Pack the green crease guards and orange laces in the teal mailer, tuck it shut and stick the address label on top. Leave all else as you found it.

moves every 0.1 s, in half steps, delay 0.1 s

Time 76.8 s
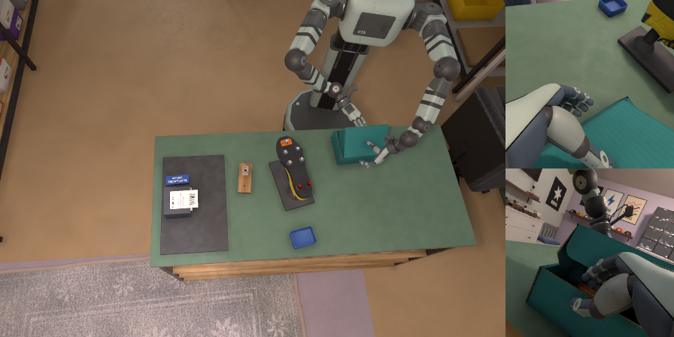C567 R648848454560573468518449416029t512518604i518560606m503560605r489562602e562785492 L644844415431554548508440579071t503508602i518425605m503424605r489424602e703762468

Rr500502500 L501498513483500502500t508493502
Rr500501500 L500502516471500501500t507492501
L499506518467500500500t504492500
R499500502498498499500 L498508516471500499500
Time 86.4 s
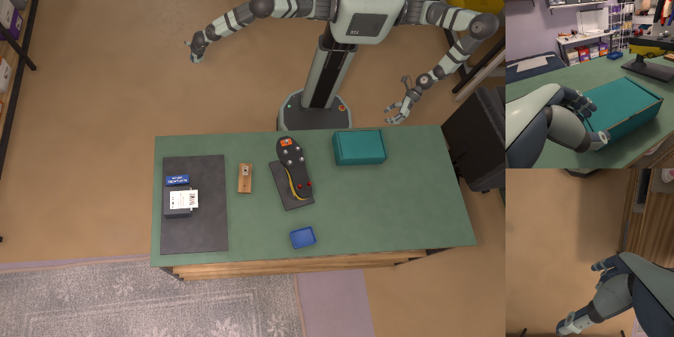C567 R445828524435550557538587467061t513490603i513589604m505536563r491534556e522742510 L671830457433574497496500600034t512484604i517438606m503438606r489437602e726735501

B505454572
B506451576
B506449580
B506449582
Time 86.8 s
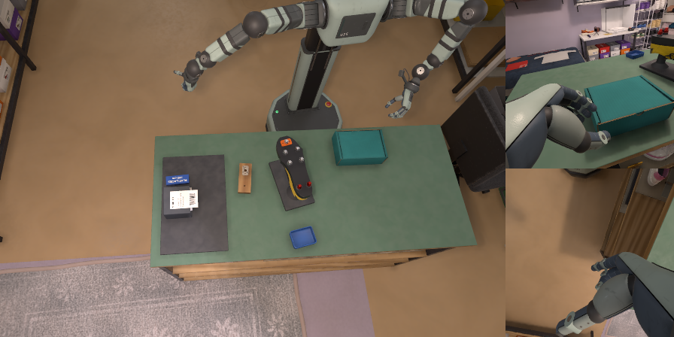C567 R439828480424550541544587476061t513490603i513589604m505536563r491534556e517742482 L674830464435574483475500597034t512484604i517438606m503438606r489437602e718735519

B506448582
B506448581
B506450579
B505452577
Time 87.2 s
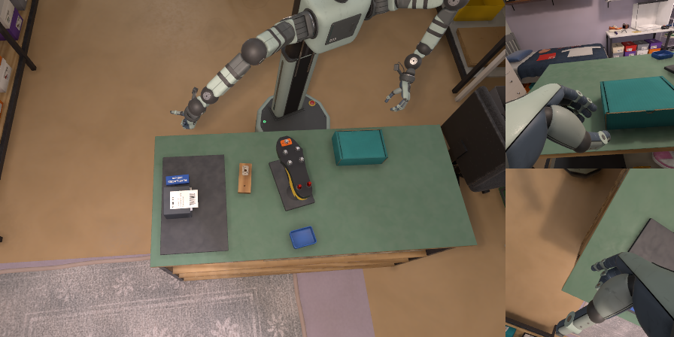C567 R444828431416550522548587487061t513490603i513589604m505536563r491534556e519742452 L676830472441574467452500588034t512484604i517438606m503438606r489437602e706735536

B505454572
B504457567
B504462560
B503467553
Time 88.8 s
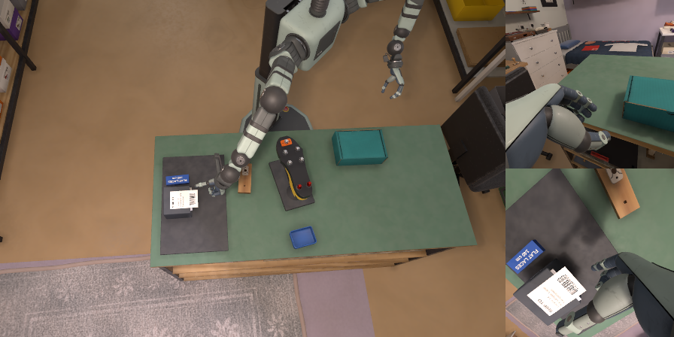C567 R472829364414550491550587505060t513490603i513589604m505536563r491534556e533743413 L675830485456574449424500565034t512484604i517438606m503438606r489437602e682735554

R525562498t500513501i500491501
R507560496500502500500t500512500i500490500
R483546495t500512500i500490500
R466528497t500507500i500490500
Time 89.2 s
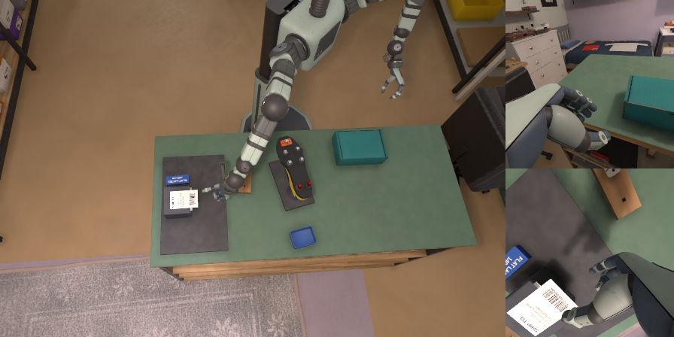C567 R476842363414550492549587505040t513505604i513578605m505536563r491534556e533753410 L675831485456574449424500565034t512484604i517438606m503438606r489437602e682735554

R473512501t500506500i500494500
Rt500504500i500494500
Rt500499500i500498500
R501496502t500503500i500495500m500500499r500500499
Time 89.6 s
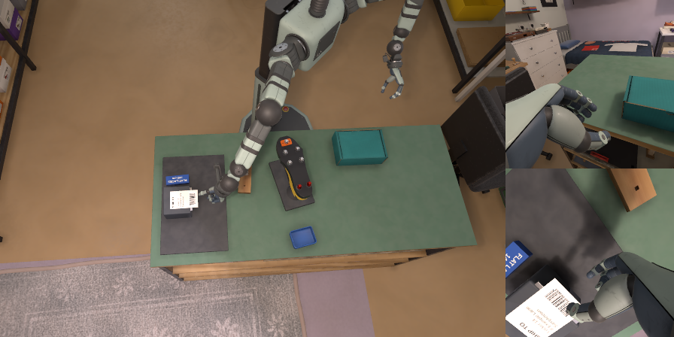C567 R471844363414550492550587505028t513512604i513569605m505536563r491534556e531756410 L675830485456574449424500565034t512484604i517438606m503438606r489437602e682735554

Rt500499500i500498500
R494500500t500504500i500496500
R484504500t500504500i500495500
R473508499m500500501r500500501
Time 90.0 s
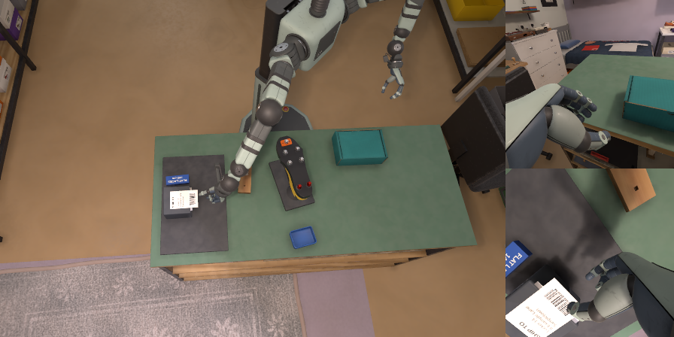C567 R471845362414550492550587505025t513513604i513565605m505536562r491534555e530757410 L675831485456574449424500565034t512484604i517438606m503438606r489437602e682735554

R469510500t500504500i500496500
R471508501t500504500i500496500
R477506500t500504500i500496500
R483502502t499504500i499496500
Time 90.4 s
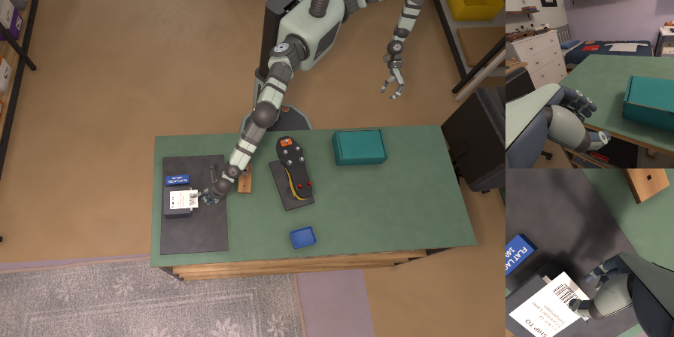C567 R465847361414550492550587505018t513518605i513560605m505536563r491534556e525762411 L675830485456574449424500565034t512484604i517438606m503438606r489437602e682735554

Rt499504500i499496500
R499498502t500504500i500496500
Rt500504500i500495500
Rt500504500i500495500
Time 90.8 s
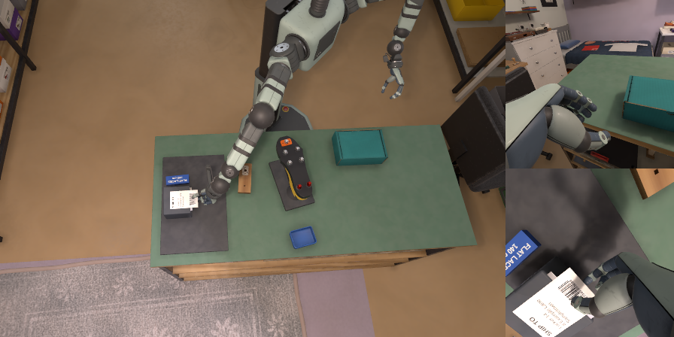C567 R463847361414550492550587505011t513522605i513556605m505536563r491534556e525763411 L675830485456574449424500565034t512484604i517438606m503438606r489437602e682735554

R499498504t500504500i500495500
Rt500505500i501495500
Rt500505500i501495500
Rt500505500i501495500
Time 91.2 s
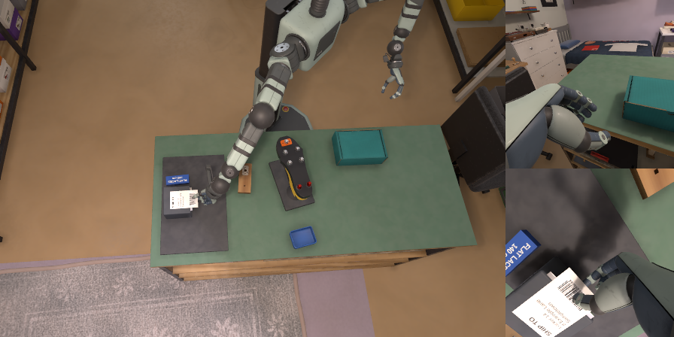C567 R463847361414550492550587505003t513527605i513550606m505536563r491534556e525763411 L675830485456574449424500565034t512484604i517438606m503438606r489437602e682735554

Rt500505500i501495500
Rt500505500i500495500
Rt500505500i500496500
Rt500503499
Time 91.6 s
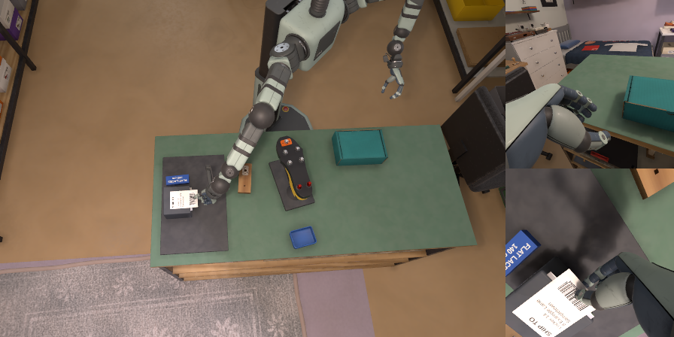C567 R463847361414550492550587505000t513532605i514545606m505536563r491534556e525763411 L675830485456574449424500565034t512484604i517438606m503438606r489437602e682735554

Rt500507497i501492497m500500498r500500499
Rt501512495i502488495m500500497r500500497
Rt501516493i502488494
Rt502517493i502491495m500500497
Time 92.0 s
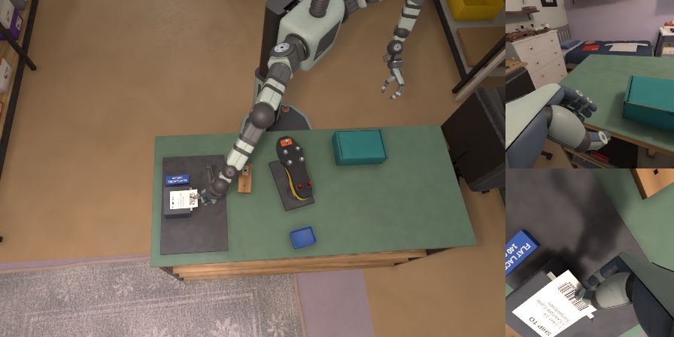C567 R463847361414550492550587505000t513531605i514540605m505537561r491534554e525763411 L675830485456574449424500565034t512484604i517438606m503438606r489437602e682735554

R497494503t502516494m500500497r500500498
R493474502i502490495r500500498
R487450503t502512495i502488495m500500497r500500498
R483426502
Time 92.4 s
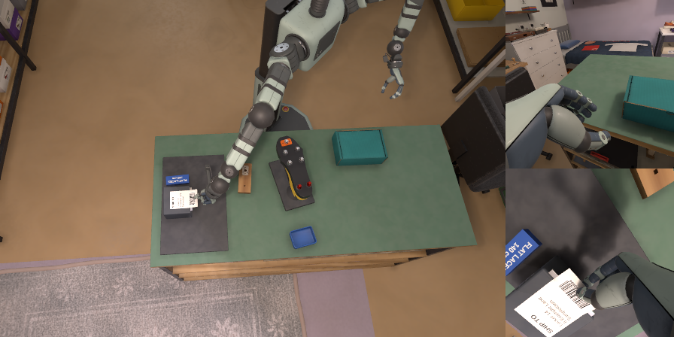C567 R462844361414550492550587505000t513535604i515543605m505537557r491534552e524759411 L675830484456574449424500565034t512484604i517438606m503438606r489437602e682735554

R482406504m500500497r500500498
R494390507t500510496
R519388515500506500500t502504499i495496498m500500498r500501498
R556410531500522500500t502498501i495502500m500501499r500501498
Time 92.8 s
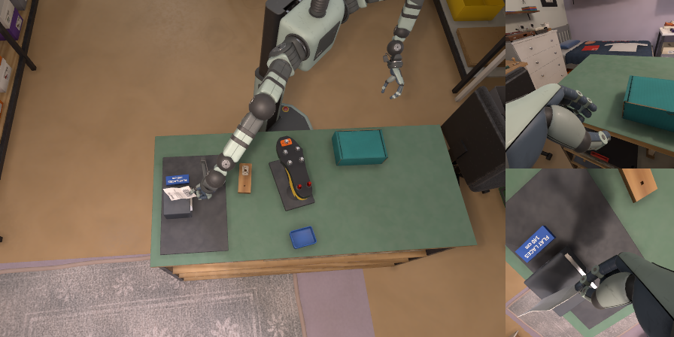C567 R460824362414550492550587505000t511541601i519536603m505537554r491534550e527745415 L675830485456574449424500565034t512484604i517438606m503438606r489437602e682735554

R587436546500534500500t503499501i496501500e559426520
R604454552500540500500t505500500i499497499r500501499e562434523 L501500502
R607464555502540501500t506502500i500496499r500501499e560442524
R605466557502540501500t507504499i501494497m500500499e557450528
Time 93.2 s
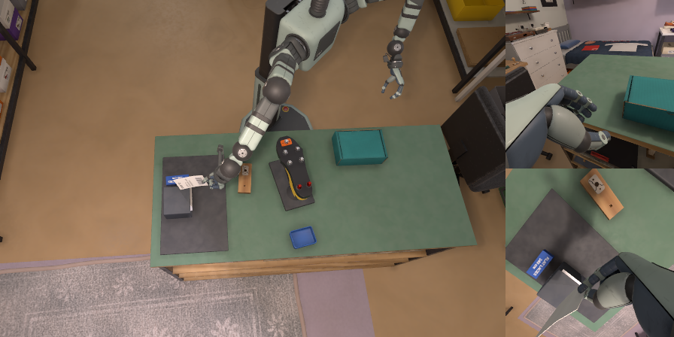C567 R479811371415550513550586492000t507540601i515538603m505537554r491535548e540730419 L675831485456574449424500565034t512484604i517438606m503438606r489437602e682734554

R604466559500540500500t507506499i501493497
R605466557500538500500t507507498i501493496
R605466557500540500500
R605468557501542498500i501494497
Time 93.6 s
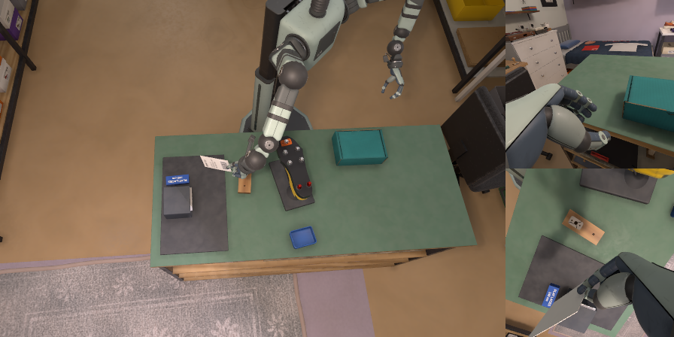C567 R502804383421550537545587479000t507541601i516534602m505537553r491536547e550720427 L675830485456574449424500565034t512484604i517438606m503438606r489437602e682734554

R605470557501544498500
R603472556500544500500
R602474558502544501500
R604478559501542498500
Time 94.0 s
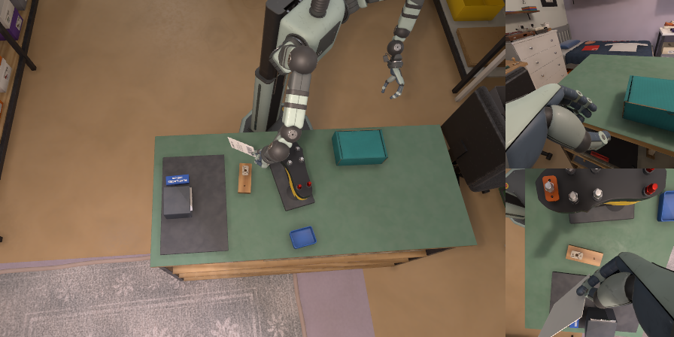C567 R526798395437550559536587465000t507543600i516533601m505538553r491536547e554712435 L675830485456574449424500565034t512484604i517438606m503438606r489437602e682734554

R604482559501542498500
R604484559500542500500
R604486559500542500500e469488515
R606490559501542498500
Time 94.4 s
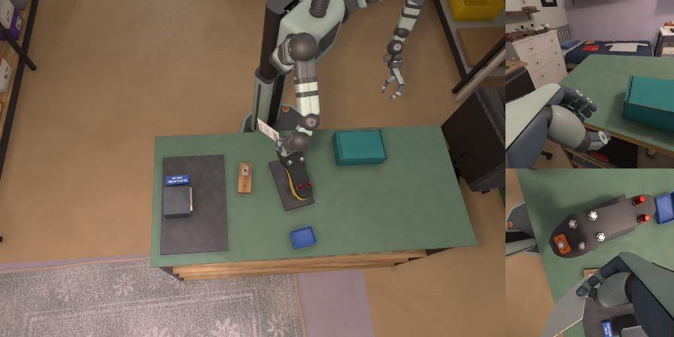C567 R549795408457550575524587456000t507543600i516532601m505538553r491536547e550708441 L675830485456574449424500565034t512484604i517438606m503438606r489437602e682734554

R604492559501542498500
R604494561500540500500
R604496561500540500500
R606498561501540498500
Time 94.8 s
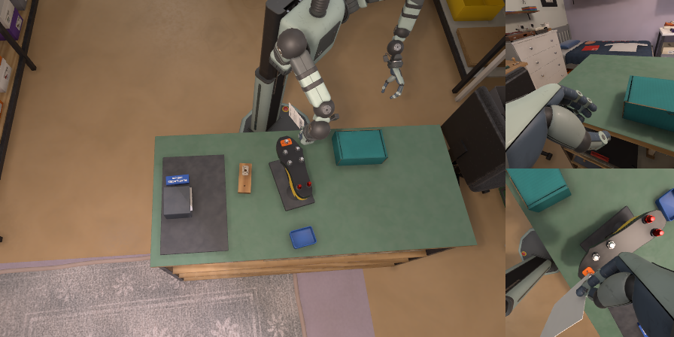C567 R573793420481550584510587451000t507543600i516532601m505538553r491536547e541709441 L675830485456574449424500565034t512484604i517438606m503438606r489437602e682734554

R606500561501540498500
R604502559500540500500
R604504561500540500500
R606506561501538498500
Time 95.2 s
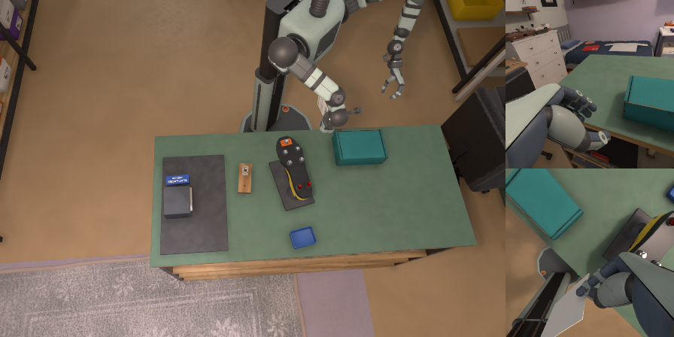C567 R597794432505550586496586450000t507543600i516532601m505538553r491536547e538714434 L675830485456574449424500565034t512484604i517438606m503438606r489437602e682734554

R605508563501538498500
R605510563500538500500
R605510563500538500500
R603510563501540498500
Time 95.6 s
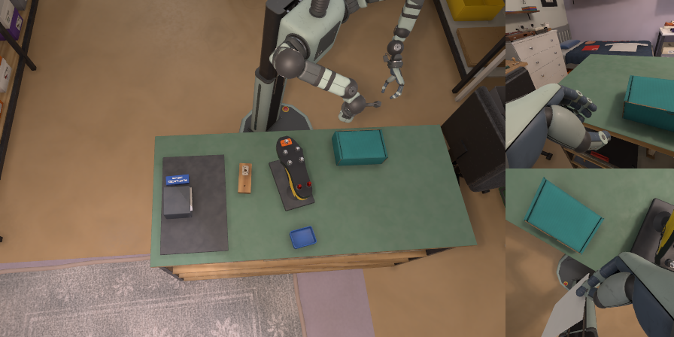C567 R621796445528550582483586453000t507543600i516532601m505538553r491536547e548717429 L675830485456574449424500565034t512484604i517438606m503438606r489437602e682734554

R600512560501538498500
R589510555500534500500
R576508547500530500500
R562508539501526498500
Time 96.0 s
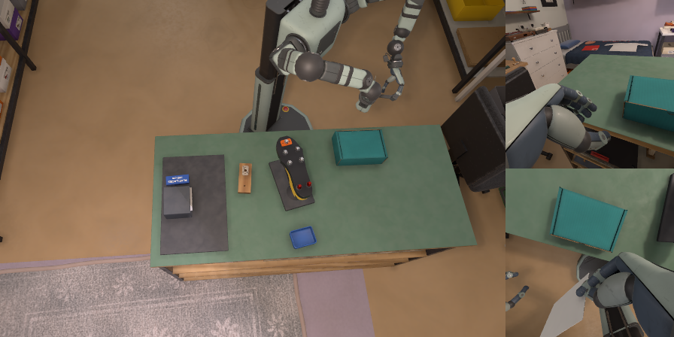C567 R643798456548550572472586458000t507543600i516532601m505538553r491536547e564718431 L675831485456574449424500565034t512484604i517438606m503438606r489437602e682734554

R546506529501520498500
R521502514
R503500503500504500500
hold
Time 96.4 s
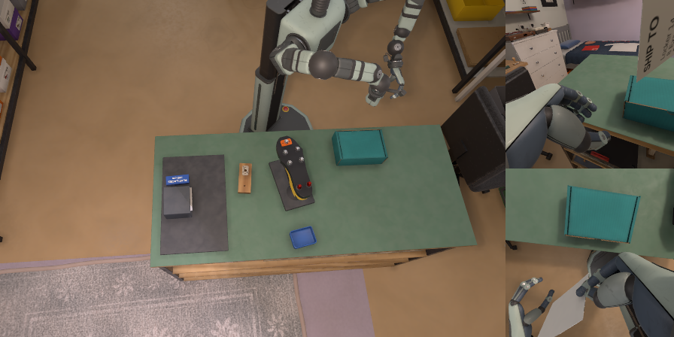C567 R652799461556550566467587462000t507543600i516532601m505538553r491536547e570719432 L675831485456574449424500565034t512484604i517438606m503438606r489437602e682734554

hold
hold
hold
R496498499
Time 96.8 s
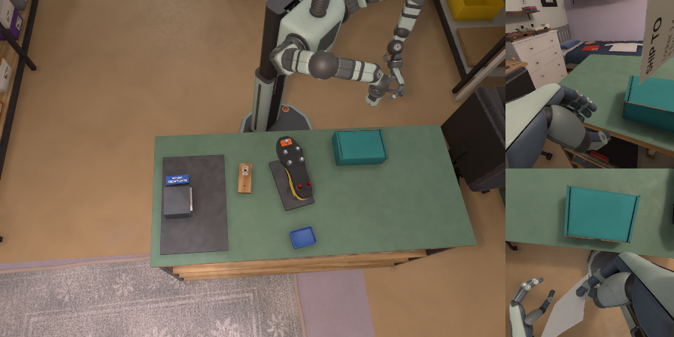C567 R651799461557550565467587462000t507543600i516532601m505538553r491536547e570719432 L675830485456574449424500565034t512484604i517438606m503438606r489437602e682734554

R494498498
hold
R496500499
hold
hold
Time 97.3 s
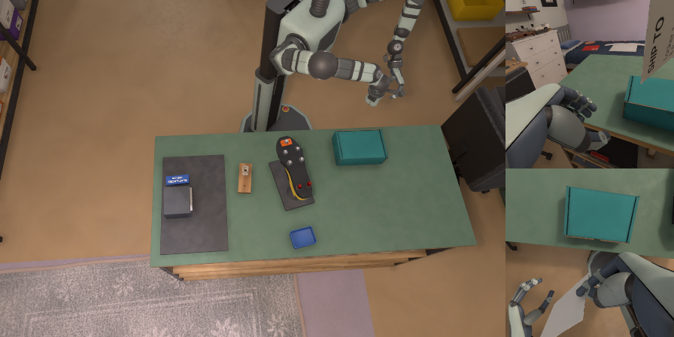C567 R651799460557550565467587462000t507543600i516532601m505538553r491536547e569719432 L675830485456574449424500565034t512484604i517438606m503438606r489437602e682734554

B501502496
B502507488
B503513476
B505520464
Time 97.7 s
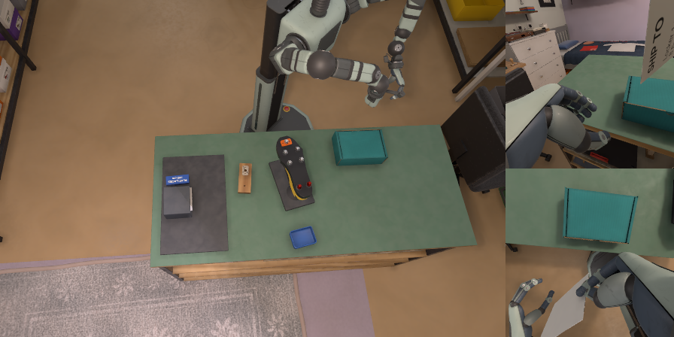C567 R650799459559550564466587464000t507543600i516532601m505538553r491536547e568719433 L675830482455574450426500568034t512484604i517438606m503438606r489437602e685734551

B507526454
B509530445
B510534437
B512538430
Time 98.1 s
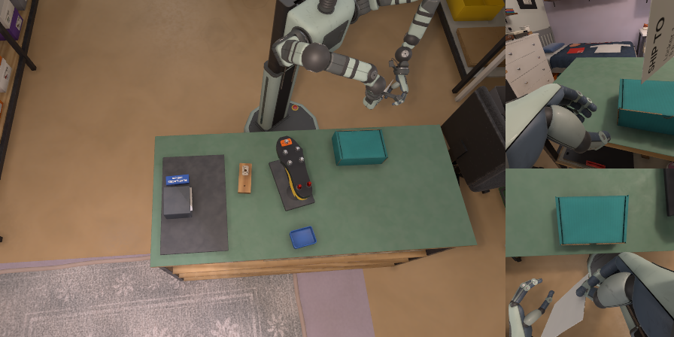C567 R649799454568550553460587469000t507543600i516532601m505538553r491536547e564719442 L678830474447574458438500579034t512484604i517438606m503438606r489437602e698734540

B513540425
B513542422
B513543420
B514543421
